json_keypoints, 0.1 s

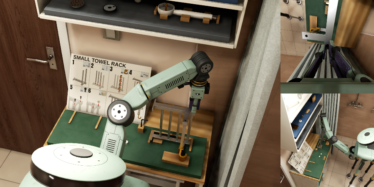R 728 -269 281, 0 0 -100, 99 10 0, 9. Base. Camera -354 -265 1375, 71 15 -69, 22 -97 1
{"arm": {"points": [728.7, -268.4, 401.2, 714.2, -270.0, 281.2, 742.8, -267.1, 281.2]}, "base": [0.0, 0.0, 0.000]}

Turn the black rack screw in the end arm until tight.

{"arm": {"points": [728.7, -268.4, 401.2, 718.5, -269.4, 281.2, 738.4, -267.7, 281.2]}, "base": [-0.1, 0.0, 0.000]}
